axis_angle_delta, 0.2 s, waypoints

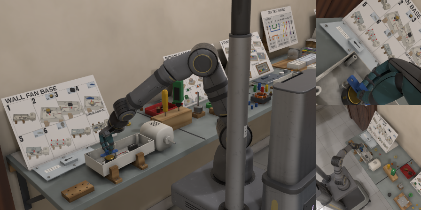R 449 235 86, 0 -1 -100, 100 3 0, 7, tips 13 28 104, 17 48 105, 4 47 105. Base. Camera -542 859 703, 70 -62 -36, -68 -73 -5

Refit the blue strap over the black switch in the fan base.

position: 0.0 0.1 0.0; rotation: -0.21 -0.01 0.98 4.0; gripper: 0.0; thumb: 0.1 1.1 -0.3; index: 0.0 -0.7 -0.2; middle: -0.1 -0.5 -0.1
base: 0.0 0.0 0.0
